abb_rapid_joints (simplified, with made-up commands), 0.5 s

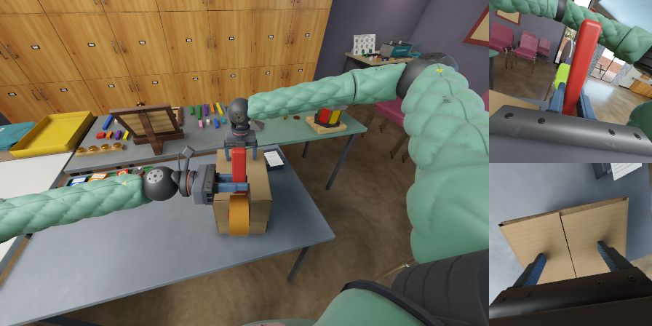R joints 100 47 -111 115 90 -75 -98, 693 -189 246, 0 0 -100, -27 -96 0, 98. L joints 70 43 -88 135 -35 15 115, 442 -119 387, -27 -96 -3, -95 26 17, 22. Torso joints 747. Base. Camera 141 -26 751, 70 -22 -68, -31 -95 0
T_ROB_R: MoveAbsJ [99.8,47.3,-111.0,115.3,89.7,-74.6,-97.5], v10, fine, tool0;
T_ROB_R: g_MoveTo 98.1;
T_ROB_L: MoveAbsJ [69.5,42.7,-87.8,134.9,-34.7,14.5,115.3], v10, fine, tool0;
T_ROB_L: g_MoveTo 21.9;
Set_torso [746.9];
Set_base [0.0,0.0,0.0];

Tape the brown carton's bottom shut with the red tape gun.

T_ROB_R: MoveAbsJ [99.5,47.3,-111.3,115.2,89.1,-74.2,-97.3], v10, fine, tool0;
T_ROB_R: g_MoveTo 99.4;
T_ROB_L: MoveAbsJ [68.2,41.1,-86.7,134.3,-34.0,13.8,114.6], v30, fine, tool0;
T_ROB_L: g_MoveTo 0.0;
